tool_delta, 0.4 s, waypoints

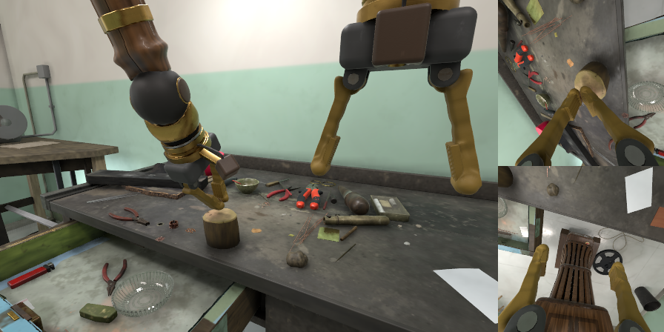R 124 60 227, 0 100 0, 87 0 -49, 100. L -58 169 436, 27 85 45, -42 53 -74, 0. Camera 258, 0 24 97, 100 1 0

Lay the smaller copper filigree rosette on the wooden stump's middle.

R500500500 L499507512501500500501
